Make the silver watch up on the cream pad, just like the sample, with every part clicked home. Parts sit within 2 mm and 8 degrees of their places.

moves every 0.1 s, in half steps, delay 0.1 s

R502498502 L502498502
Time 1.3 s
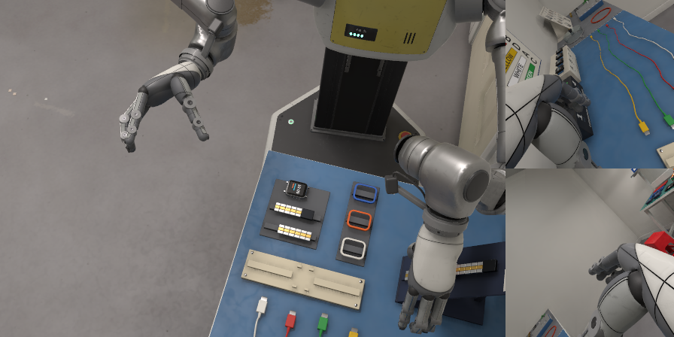C562 R464709379515510402401495485104t509490633i525612635m507613635r489613631e426679487 L566739321501600501517499599104t509510633i525388635m506387635r489387631e626750374

R502494502 L502494502
R502486502e500486496 L502486502e500488500
R504472502e500472494 L502474502e500476500
R504460504e500462494 L502462502e500464500
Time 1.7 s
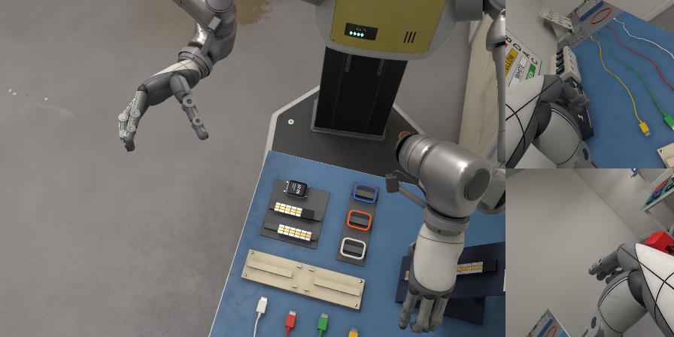C562 R464706378515510402401495485104t509490633i525612635m507613635r489613631e426677487 L566736321501600501517499599104t509510633i525388635m506387635r489387631e626747374

R502452504e500458498 L502452502e498456500
R502446502e500454500 L502444502e498448498
R502446502e502454498 L502446502e498450498
R502448502e502454498 L504450502e500454498
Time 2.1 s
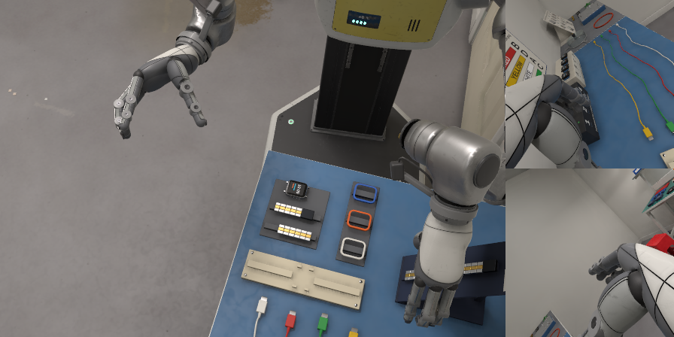C562 R464695379515510402401495485104t509490633i525612635m507613635r489613631e426667488 L566725321501600501517499599104t509510633i525388635m506387635r489387631e626737374

R502454502e502458496 L504456502e500458500
R504458502e500458494 L502460502e500460500
R502460502e500458494 L502460502e500460500
R502456502e500456494 L502458502e500458500
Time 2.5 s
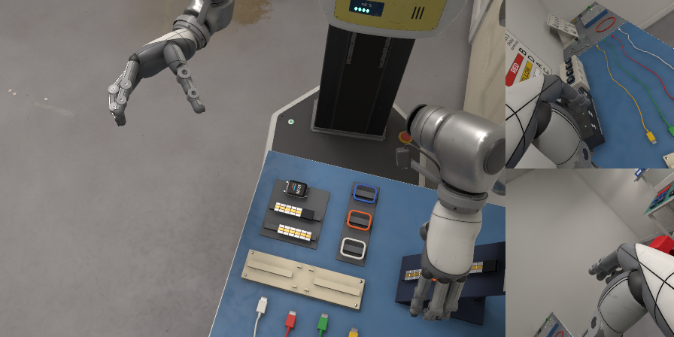C562 R464686379515510402401495485104t509490633i525612635m507613635r489613631e426658488 L566716321501600501517499599104t509510633i525388635m506387635r489387631e626728374

R502452502e502456496 L502454502e500456500
R504454502e502456496 L502454502e498458500
R504460502e502460494 L504460502e500462500
R502460502e500462496 L502460502e500462500
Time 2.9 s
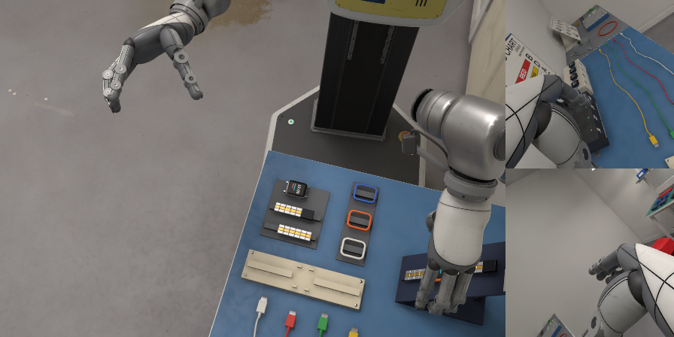C562 R464676379515510402401495485104t509490633i525612635m507613635r489613631e426649488 L566707321501600501517499599104t509510633i525388635m506387635r489387631e626719374

R502460502e500460496 L502460502e500462500
R502458502e500460494 L502460504e500462500
R504460502e500458492 L504462504e502462502
R504468504e501458488 L504468502e502466504
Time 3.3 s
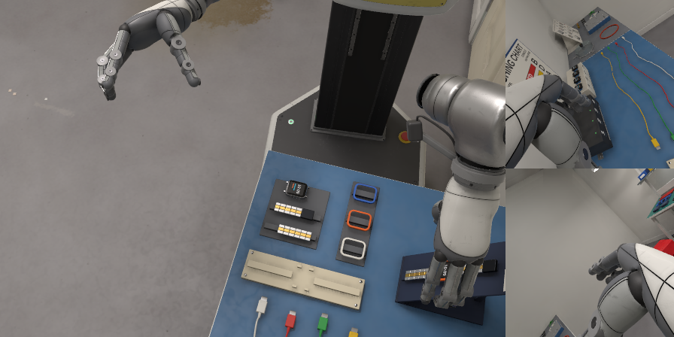C562 R464668379515510402401495485104t509490633i525612635m507613635r489613631e426640488 L566699321501600501517499599104t509510633i525388635m506387635r489387631e626710374

R504480504e501472490 L502482502e502480502
R502492502
hold
hold
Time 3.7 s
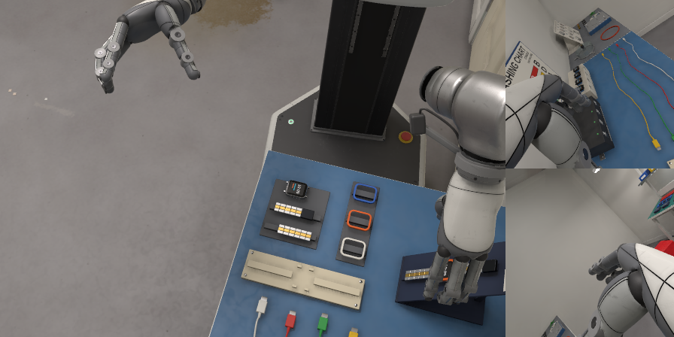C562 R464666379515510402401495485104t509490633i525612635m507613635r489613631e426637487 L566697321501600501517499599104t509510633i525388635m506387635r489387631e627708374

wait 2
L504496502
Ri498500500m499486499r500495501
Ri495500500m498458489r499471498
Ri493500500m500441463r499437474
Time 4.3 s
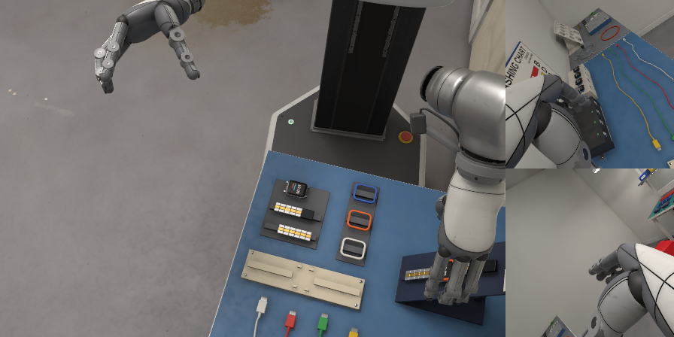C562 R464666379515510402401495485096t509490633i522612635m505592633r488602632e426637487 L566696321501600501517499599104t509510633i525388635m506387635r489387631e627708374

Ri494500499m501455449r500440447
Rm502480461r505468450
Rm501496483
Rm500499495r500499492
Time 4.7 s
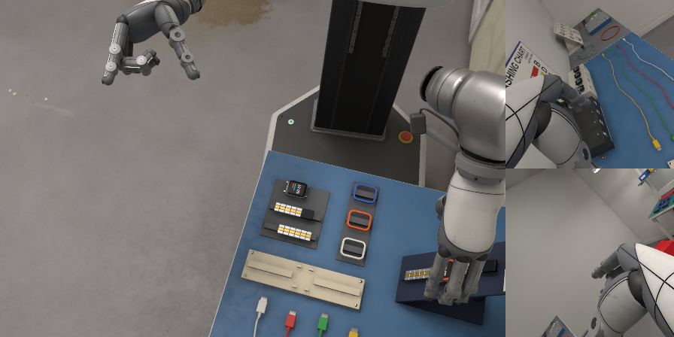C562 R464666379515510402401495485071t509490633i517608636m506547583r489543579e426637487 L566696321501600501517499599104t509510633i525388635m506387635r489387631e627708374

Rr500501494
Rm500500499
R502506504502500498500
R500520508508500492500
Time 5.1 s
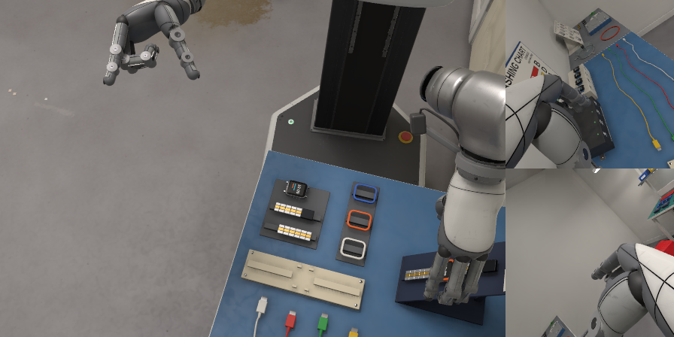C562 R464667379515511402401496485071t509490633i517608636m507547580r489544571e426637487 L566696321501600501517499599104t509510633i525388635m506387635r489387631e627708374

R497536514513500483500
R495552520517498477500
R496568530520498467500
R502582538526500456500
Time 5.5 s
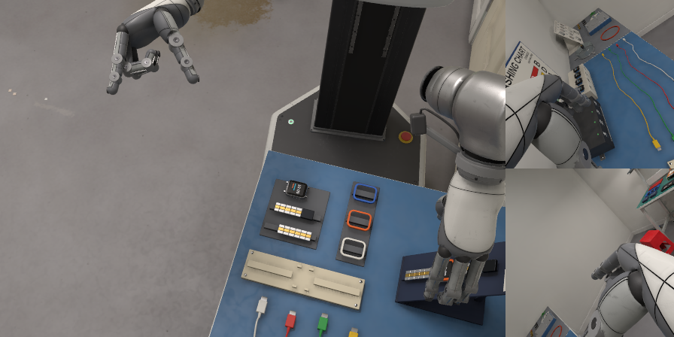C562 R463676382517518403402511484071t509490633i517608636m507547580r489544571e425639492 L566696321501600501517499599104t509510633i525388635m506387635r489387631e627708374

R511592547529500446500
R523594555528502434500
R539594560528504422500e493536546
R558586563527508410500e491548549
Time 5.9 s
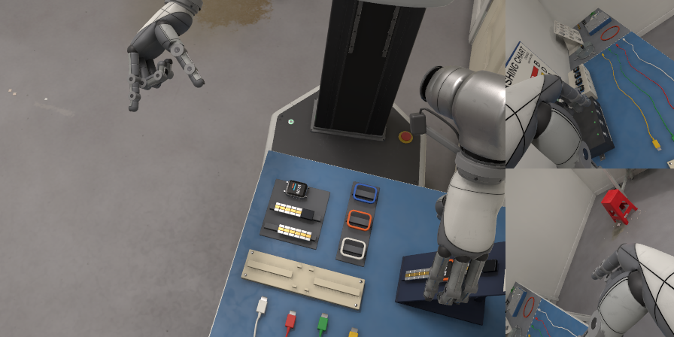C562 R466697392526527407416554493071t509490633i517608636m507547580r489544571e424644502 L566696321501600501517499599104t509510633i525388635m506387635r489387631e627708374

R578572560524510394500e493556550
R591548553520516385500e493564550
R596518539517520379500e495572544
R595490523515526369500e494582542
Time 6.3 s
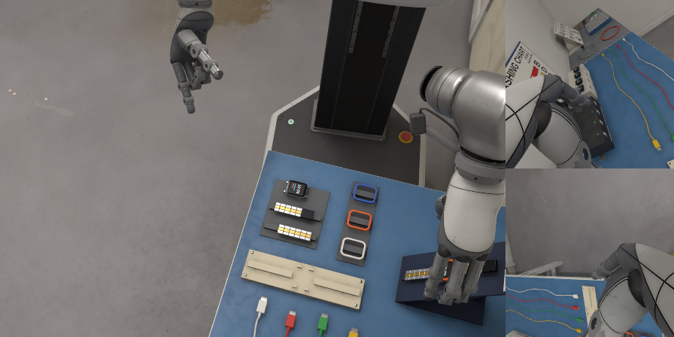C562 R482710404534517407480597511071t509490633i516608636m507547580r489544571e422658512 L566696321501600501517499599104t509510633i525388635m506387635r489387631e627708374

R580464503512532363500e500588532
R559448487512538361500e499594522
R530444470514542363500e503602512
R502452460516544363500e508610506
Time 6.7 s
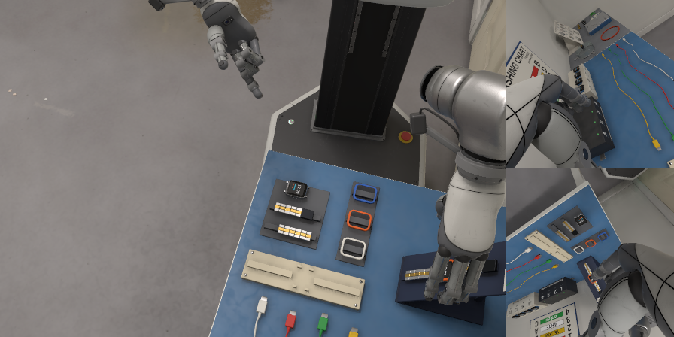C562 R496700402511502401583555510071t509490633i516608636m507547580r489544571e422674517 L566696321501600501517499599104t509510633i525388635m506387635r489387631e627708374

R477472449522548365500
R459502444529550370500
R457534444535548378500e521628477
R465568446542544387500e522614469
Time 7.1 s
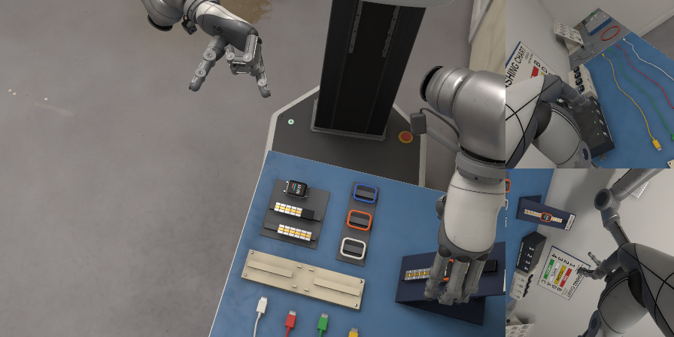C562 R488702390486529405590465476071t509490633i516608636m507547580r489544571e424698515 L566696321501600501517499599104t509510633i525388635m506387635r489387631e627708374

R481596453550540399500e524600461
R504616464555534411500e524588457
R527626478558528423500e523576453
R546626491558524435500e521564451
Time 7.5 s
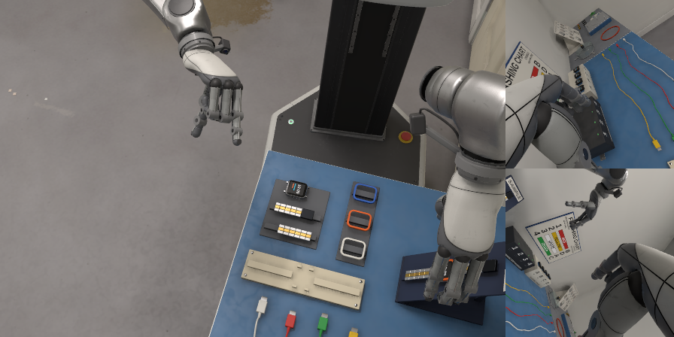C562 R487724383496567426547436440071t509490633i516608636m507547580r489544571e429717506 L566696321501600501517499599104t509510633i525388635m506387635r489387631e627708374

R560620503557518445500e519552451
R567606512554512455500e517542453
R567588518548506465500e516534457
R561570521541502474500e512524461
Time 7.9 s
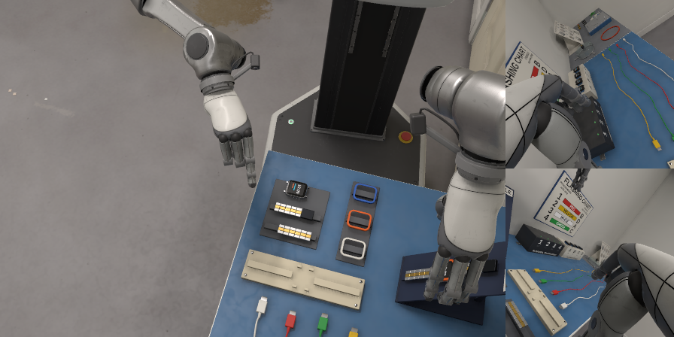C562 R500750385520588458516454412071t509490633i516607636m507547580r489544571e434728498 L566696321501600501517499599104t509510633i525388635m506387635r489387631e627708374

R549552521533500482500e508516467
R535534518523500489500e505510476
R523518513514500493500
hold
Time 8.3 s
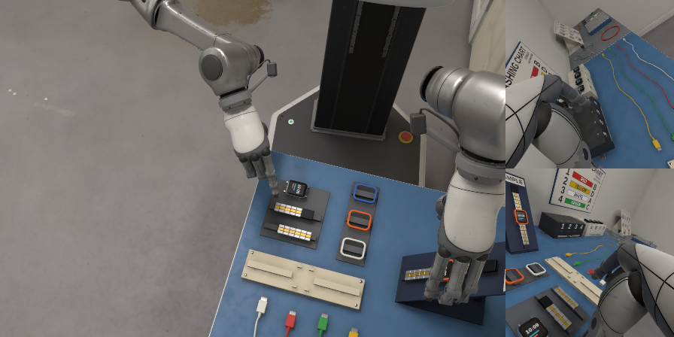C562 R510761389531592477510473404071t509490633i516607636m507547580r489544571e436731494 L566696321501600501517499599104t509510633i525388635m506387635r489387631e626708374

R504498502
hold
hold
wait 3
R502496502
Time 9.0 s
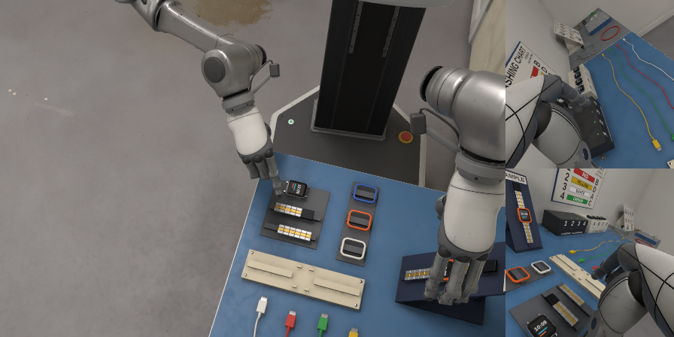C562 R510761390532592478510474404071t509490633i516607636m507547580r489544571e436731493 L566696321501600501517499599104t509510633i525388635m506387635r489387631e626708374

hold
hold
hold
R512506505506508498500t501505501i500499500
R524516507512518495500t502509501i500496500
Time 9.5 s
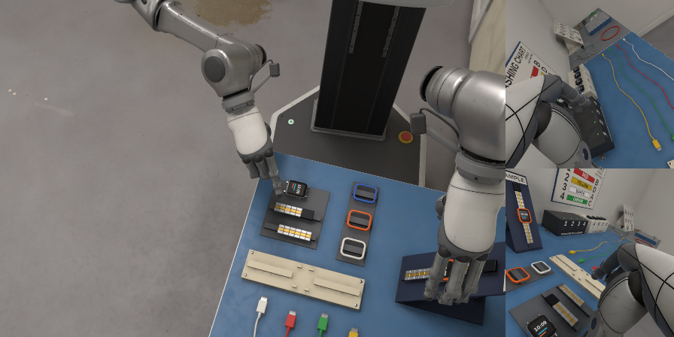C562 R511761390532592479508475403069t509491633i517606636m507547580r489544571e437732493 L566696321501600501517499599104t509510633i525388635m506387635r489387631e626708374

R537526510520528493500t502511500i500494499
R545534511524534491500t502510500i500496499
R545536511526536491500t502510500i500497498
R541534510524534491500t502510500i500495499
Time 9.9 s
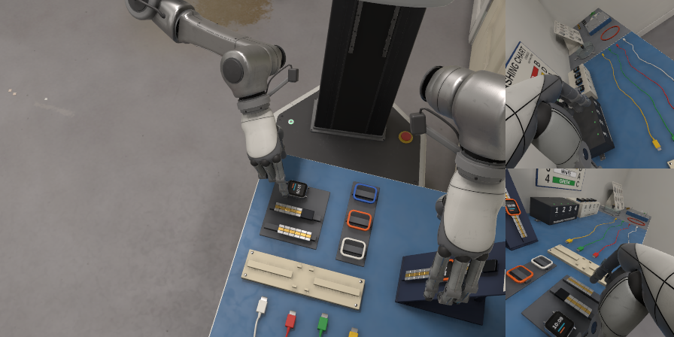C562 R518767392534593485487489401053t511504634i517598636m507547580r489544571e451747490 L566696321501600501517499599104t509510633i525388635m506387635r489387631e626708374

R531530508518524493500t502510500i500493499
R520528505510514497500t502510500i500491500
R510528503504506500500t501503500i500490500
R504528504t500502500i499495500
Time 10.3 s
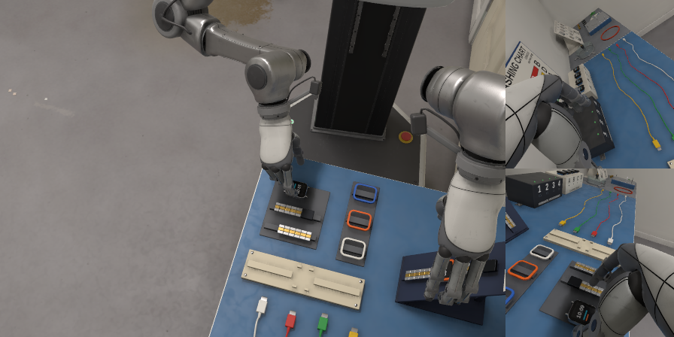C562 R524774393536593490472501404035t513516634i517589635m507547580r489544571e460754490 L566696321501600501517499599104t509510633i525388635m506387635r489387631e626708374

R502516502t500501500i499495500
Ri500496500
hold
Rt500503500
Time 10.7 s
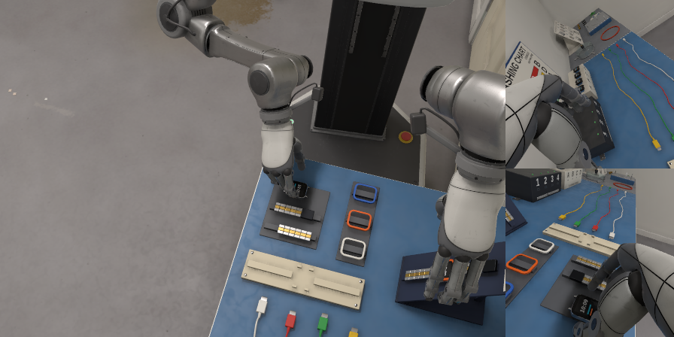C562 R524777393536593490471501404031t513517634i516582635m507547580r489544571e460754491 L566696321501600501517499599104t509510633i525388635m506387635r489387631e626708374

Rt500506499i501492499m500500499r500500499
R500502500t500501500i500500501m500501500r500499500
R498504498t500500501i500502500m500500501r500500501
R498506498m500500501e494496494
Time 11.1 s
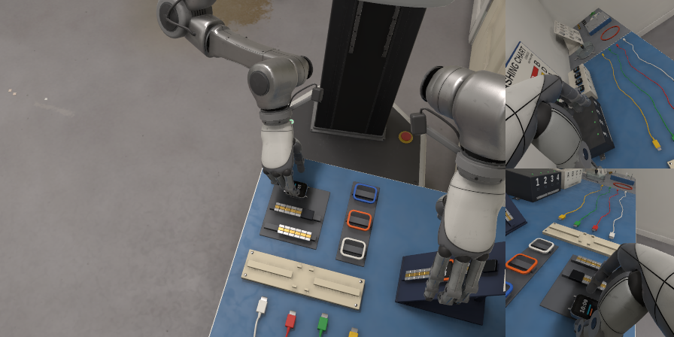C562 R523778393536593490471501404028t514520634i517581636m507547580r489543571e460754491 L566696321501600501517499599104t509510633i525388635m506387635r489387631e626708374

R498506498
R498506496r500500499
R498506496t500500499r500500499
R498504496
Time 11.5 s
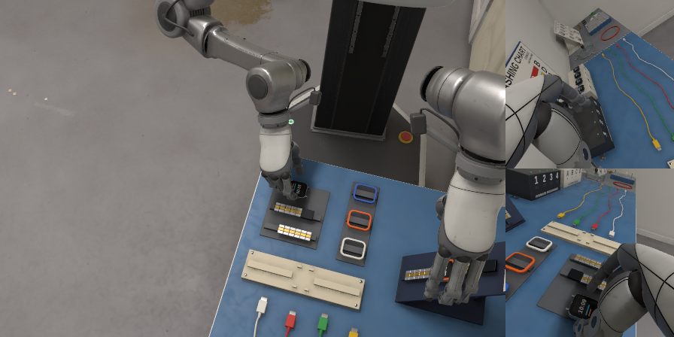C562 R523780392536593490471501404028t514520634i517581635m507547580r489543571e459754491 L566696321501600501517499599104t509510633i525388635m506387635r489387631e626708374

R500504498
R500506500
R500508502
R500508502
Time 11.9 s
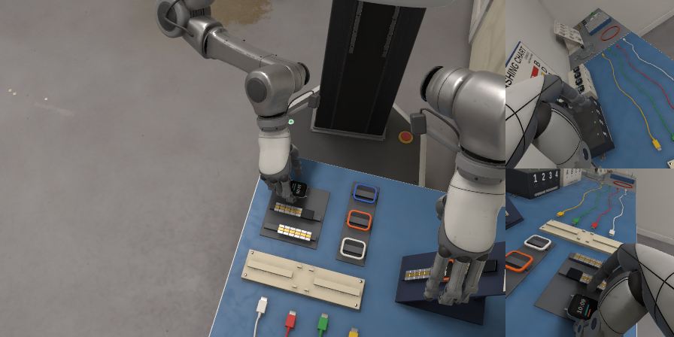C562 R522781391536593490472501404028t514520634i517581635m507547580r489544571e459754491 L566696321501600501517499599104t509510633i525388635m506387635r489387631e626708374

R502508502
R502506502
R502504502
R502504502
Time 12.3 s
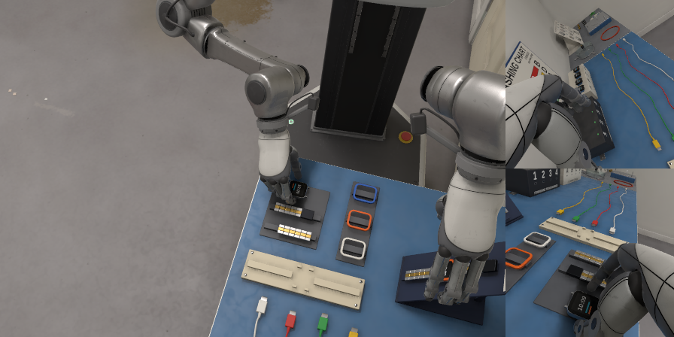C562 R522783392536593490471501404028t514520634i517581635m507547580r489544571e460754492 L566696321501600501517499599104t509510633i525388635m506387635r489387631e626708374

R502506500
R502506500
R500504502
R500506502
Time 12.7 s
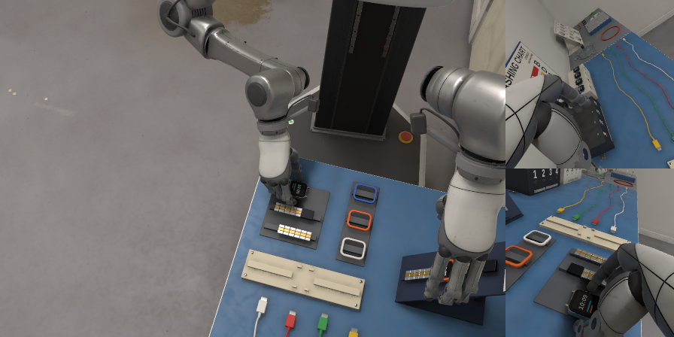C562 R522784391536593490472501404028t514520634i517582635m507547580r489544571e460754492 L566696321501600501517499599104t509510633i525388635m506387635r489387631e626708374

R502498502
hold
hold
hold
